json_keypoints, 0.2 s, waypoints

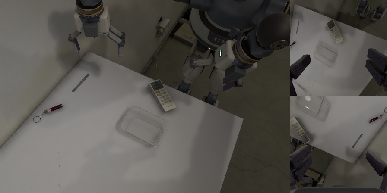R 444 -302 235, 0 0 -100, 46 -89 0, 120. L 390 20 238, 0 -38 -93, -38 86 -35, 120. Camera 805 33 743, -47 -23 -85, -47 88 2
{"right": {"points": [443.8, -301.9, 354.8, 411.9, -240.2, 234.5, 475.7, -364.8, 235.1]}, "left": {"points": [390.5, 65.4, 349.2, 363.6, 80.3, 213.7, 416.8, -39.7, 262.2]}}

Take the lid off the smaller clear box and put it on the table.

{"right": {"points": [457.3, -267.6, 335.8, 414.1, -213.1, 215.5, 500.5, -323.3, 216.1]}, "left": {"points": [409.4, 76.6, 308.1, 374.3, 64.6, 174.2, 446.4, -37.3, 237.7]}}
